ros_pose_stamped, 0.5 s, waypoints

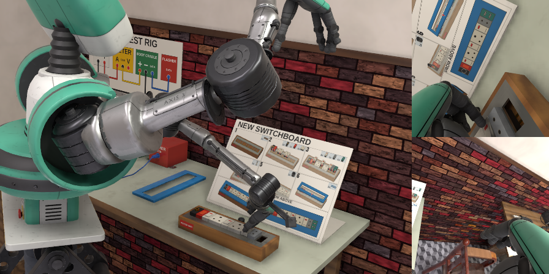R 473 -148 608, 0 0 -100, 100 0 0, 96, tips 15 -12 123, 21 106 124, 4 106 125, -13 107 122, -28 104 102. L 521 75 65, -27 43 -86, -85 -52 0, 11, tips 14 -27 124, 15 -63 125, 6 -43 73, -10 -40 65, -21 -39 59. Base. Camera -129 -1068 744, 38 87 -31, 92 -38 6
right_pose: {position: {x: 0.4726, y: -0.1479, z: 0.6075}, orientation: {x: 0.707, y: 0.707, z: 0.001, w: 0.000}}
right_gripper: {position: 0.0960}
right_thumb: {thumb_x: 0.0149, thumb_y: -0.0120, thumb_z: 0.1231}
right_index: {index_x: 0.0211, index_y: 0.1057, index_z: 0.1242}
right_middle: {middle_x: 0.0039, middle_y: 0.1063, middle_z: 0.1253}
right_ring: {ring_x: -0.0125, ring_y: 0.1067, ring_z: 0.1216}
right_little: {little_x: -0.0281, little_y: 0.1044, little_z: 0.1022}
left_pose: {position: {x: 0.5213, y: 0.0749, z: 0.0650}, orientation: {x: -0.840, y: 0.473, z: 0.232, w: 0.128}}
left_gripper: {position: 0.0115}
left_thumb: {thumb_x: 0.0143, thumb_y: -0.0269, thumb_z: 0.1239}
left_index: {index_x: 0.0152, index_y: -0.0632, index_z: 0.1247}
left_middle: {middle_x: 0.0061, middle_y: -0.0435, middle_z: 0.0729}
left_ring: {ring_x: -0.0096, ring_y: -0.0402, ring_z: 0.0651}
left_little: {little_x: -0.0211, little_y: -0.0392, little_z: 0.0589}
base: {forward: 0.0000, left: 0.0000, turn_left: 0.000}

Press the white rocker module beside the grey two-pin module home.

right_pose: {position: {x: 0.4746, y: -0.1477, z: 0.6068}, orientation: {x: 0.707, y: 0.707, z: 0.001, w: 0.000}}
left_pose: {position: {x: 0.5220, y: 0.0753, z: 0.0633}, orientation: {x: -0.840, y: 0.473, z: 0.233, w: 0.127}}
left_gripper: {position: 0.0000}
left_thumb: {thumb_x: 0.0157, thumb_y: -0.0342, thumb_z: 0.1229}
left_index: {index_x: 0.0162, index_y: -0.0576, index_z: 0.1236}
left_middle: {middle_x: 0.0065, middle_y: -0.0437, middle_z: 0.0671}
left_ring: {ring_x: -0.0096, ring_y: -0.0405, ring_z: 0.0602}
left_little: {little_x: -0.0205, little_y: -0.0397, little_z: 0.0542}
